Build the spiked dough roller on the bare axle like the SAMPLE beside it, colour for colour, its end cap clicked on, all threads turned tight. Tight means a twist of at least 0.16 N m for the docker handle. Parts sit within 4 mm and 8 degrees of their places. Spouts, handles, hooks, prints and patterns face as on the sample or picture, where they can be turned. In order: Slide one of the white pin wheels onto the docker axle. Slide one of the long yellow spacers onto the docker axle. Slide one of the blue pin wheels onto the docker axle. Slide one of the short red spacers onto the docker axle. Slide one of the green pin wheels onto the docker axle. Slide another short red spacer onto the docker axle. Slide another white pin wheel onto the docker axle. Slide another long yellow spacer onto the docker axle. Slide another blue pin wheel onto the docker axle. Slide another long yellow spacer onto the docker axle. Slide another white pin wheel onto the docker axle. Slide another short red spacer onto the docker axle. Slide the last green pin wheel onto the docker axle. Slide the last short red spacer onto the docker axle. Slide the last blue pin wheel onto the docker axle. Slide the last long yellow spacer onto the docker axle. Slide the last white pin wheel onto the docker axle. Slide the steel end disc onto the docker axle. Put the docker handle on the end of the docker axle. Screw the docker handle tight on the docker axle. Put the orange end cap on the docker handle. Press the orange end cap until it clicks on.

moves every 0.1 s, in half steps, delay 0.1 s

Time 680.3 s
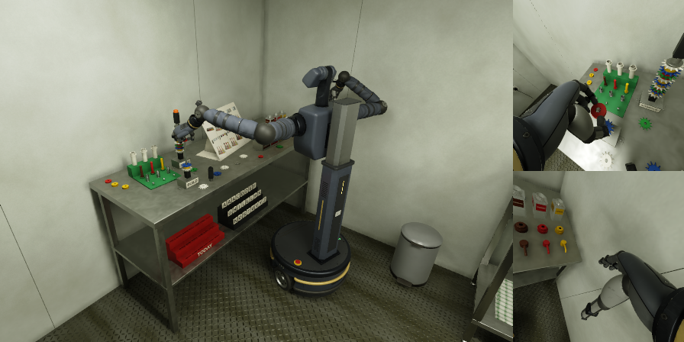C528 R637635775500600500489500599096t515488623i521606624m504606625r487607622l472604602e705632736 L413645604495590542599499513015t518474606i517433608m506455562r489457556l478458551e512613552

hold
L500500498
hold
L500500500
hold
L500504500
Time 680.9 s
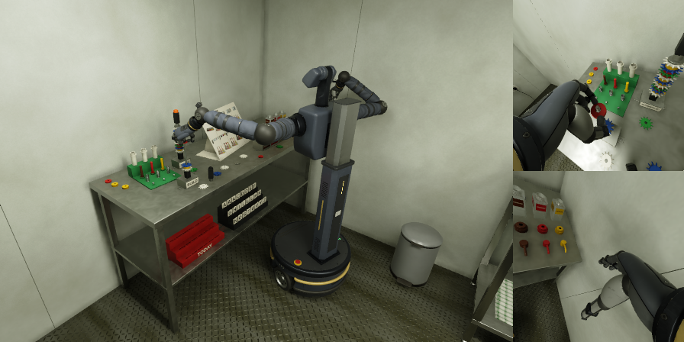C528 R637635776500600500489500599096t515488623i521606624m504606625r487607622l472604602e705632736 L413646604495590542599500513015t518474606i517433608m506455562r489457556l478458551e512614552

L500528500
L500554500
L500576500
L500588500
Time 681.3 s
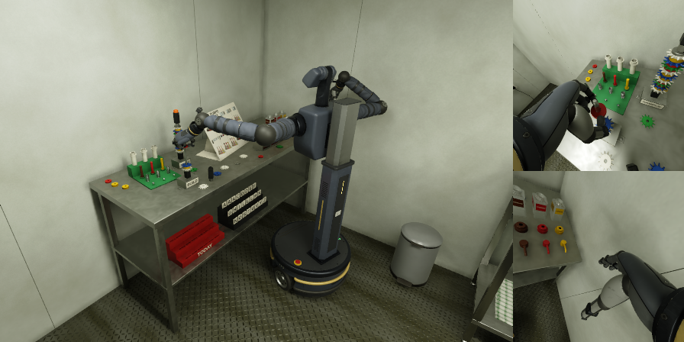C528 R637635776500600500489500599096t515488623i521606624m504606625r487607622l472604602e705632736 L413655604495590542599500513015t518474606i517433608m506455562r489457556l478458551e512615551

L500590502
L500582502
L500560500
L500536500
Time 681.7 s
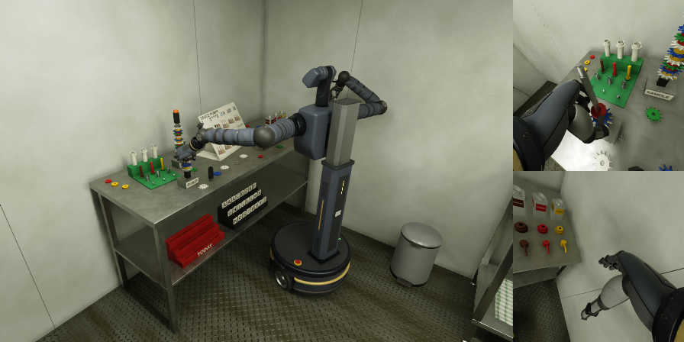C528 R637635775500600500489500599096t515488623i521606624m504606625r487607622l472604602e705632736 L413673604495590542599499513015t518474606i517433608m506455562r489457556l478458551e511617551

L500516498
hold
L500500500
hold
Lt500495499i501506498
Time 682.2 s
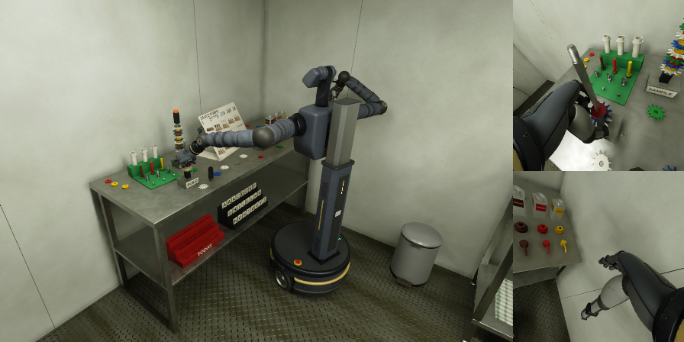C528 R637635775500600500489500599096t515488623i521606624m504606625r487607622l472604602e705632736 L413677604495590542599500513015t518474606i517433608m506455562r489457556l478458551e510617552

Lt500498499i500502499
Lt500501500i500499500
Lt500502500i500498500
Lt500504501i500497500
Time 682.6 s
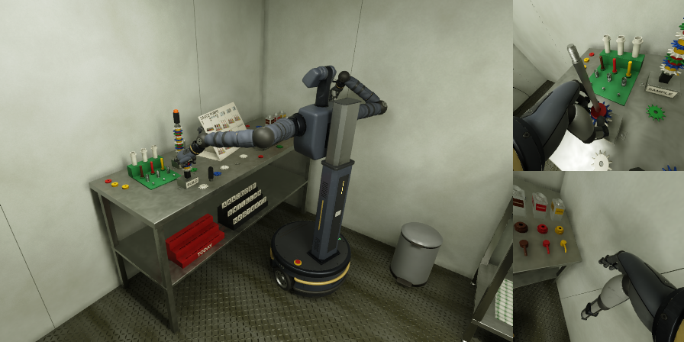C528 R637635775500600500489500599096t515488623i521606624m504606625r487607622l472604602e705632736 L413677604495590542599500513016t518475607i517432608m506455562r489457556l478458551e510617552

Lt499505501i499496500
Lt499504500i499495500m500501505r500502504l501502502
Lm500502507r500501503l500501503
Lm500501508r500502507l501502506
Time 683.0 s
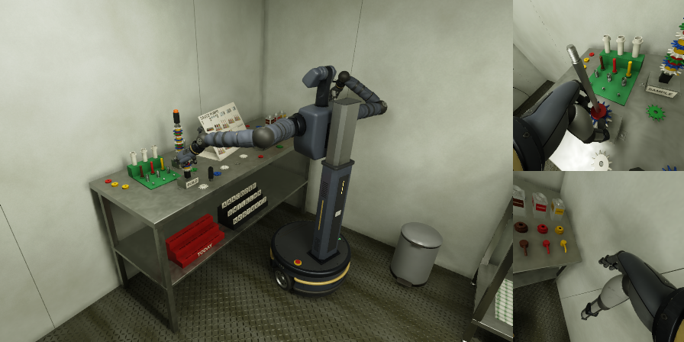C528 R637635775500600500489500599096t515488623i521606624m504606625r487607622l472604602e705632736 L413677604495590542599500513024t517480607i516427608m506456565r490458558l478459552e510617552

Lm500500506r500500504l500501504
Lm500500505r500500504
Lr500500502l500500502
Lr500500502
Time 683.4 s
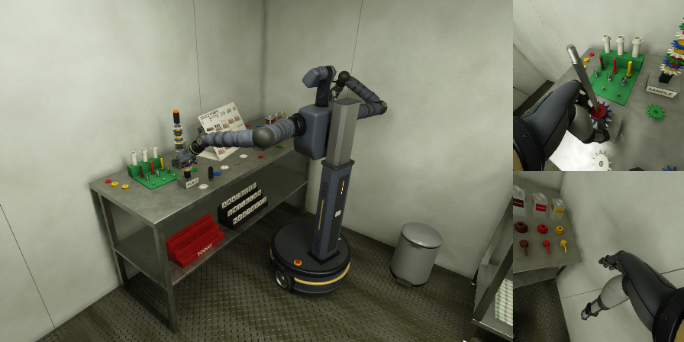C528 R637635775500600500489500599096t515488623i521606624m504606625r487607622l472604602e705632736 L413677604495590542599500513024t517480607i516426608m506456573r490459563l478461557e510617552

Lr500500502l501500502
hold
L500498498t499503500i500497500r500501501l501500501
L502484492t499504500i500496499
L502470484r500501501
L505470464i500498500
